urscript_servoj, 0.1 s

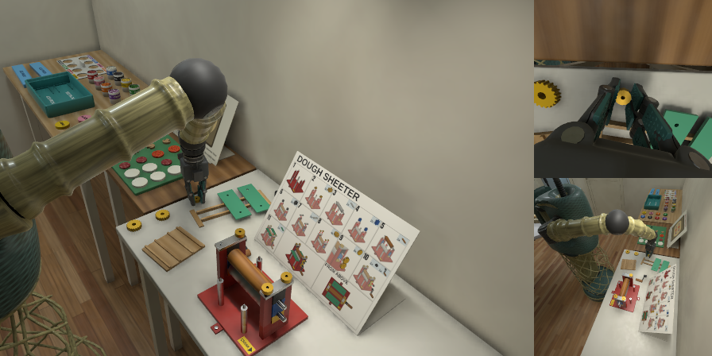R joints 109 -8 48 92 -65 -48 -6, 636 238 24, -1 0 -100, 100 -3 -1, 21. Torso joints 716. Base. Camera 342 -882 913, 36 73 -58, 91 -42 3
servoj([1.9045, -0.1425, 0.8407, 1.6015, -1.1353, -0.8293, -0.0989])
rq_move(208)
set_torso([0.716])
set_base([0.000, 0.000, 0.0000])

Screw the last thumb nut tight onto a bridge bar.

servoj([1.9403, -0.1148, 0.8574, 1.6350, -1.1229, -0.8434, -0.1133])
rq_move(232)
set_base([0.000, 0.000, -0.0002])
